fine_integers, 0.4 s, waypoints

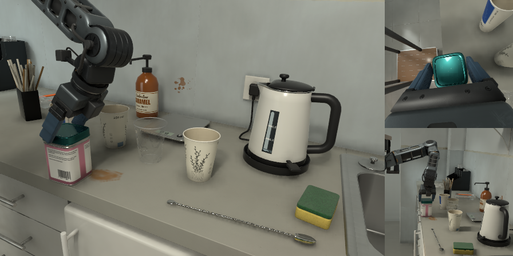R 647 -113 119, -5 57 -82, 100 9 0, 81. Camera 236 -605 356, 85 38 -36, 42 -90 5
64723,-11309,11939,-17845,-19428,-5551,8086

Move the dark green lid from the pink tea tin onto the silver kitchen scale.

64734,-11271,13857,-17811,-19417,-5625,7109
